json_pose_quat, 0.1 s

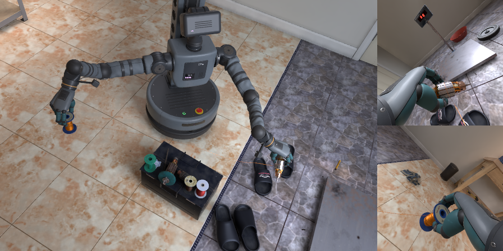R 335 -635 520, 8 -11 -99, 82 -56 13, 27, tips 16 24 123, 24 70 125, 7 63 125, -10 43 55, -22 42 50. L 647 280 346, 10 28 -96, -56 -78 -28, 34, tips 14 -20 125, 24 -70 126, 6 -68 126, -10 -43 56, -22 -42 51. Camera 1254 -508 1595, -57 26 -78, 29 95 11
{"right": {"position": [0.335, -0.635, 0.520], "rotation": [0.068, 0.884, 0.462, 0.010], "gripper": 0.027, "thumb": [0.016, 0.024, 0.123], "index": [0.024, 0.070, 0.125], "middle": [0.007, 0.063, 0.125], "ring": [-0.010, 0.043, 0.055], "little": [-0.022, 0.042, 0.050]}, "left": {"position": [0.647, 0.280, 0.346], "rotation": [0.149, -0.943, 0.297, -0.003], "gripper": 0.034, "thumb": [0.014, -0.020, 0.125], "index": [0.024, -0.070, 0.126], "middle": [0.006, -0.068, 0.126], "ring": [-0.010, -0.043, 0.056], "little": [-0.022, -0.042, 0.051]}}

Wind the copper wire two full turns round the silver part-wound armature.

{"right": {"position": [0.338, -0.636, 0.522], "rotation": [0.070, 0.886, 0.457, 0.015], "gripper": 0.012, "thumb": [0.016, 0.049, 0.116], "index": [0.022, 0.055, 0.121], "middle": [0.006, 0.052, 0.120]}, "left": {"position": [0.644, 0.280, 0.349], "rotation": [0.189, -0.919, 0.343, 0.039], "gripper": 0.019, "thumb": [0.018, -0.057, 0.112], "index": [0.022, -0.051, 0.120], "middle": [0.006, -0.051, 0.119], "ring": [-0.011, -0.043, 0.056], "little": [-0.021, -0.041, 0.052]}}
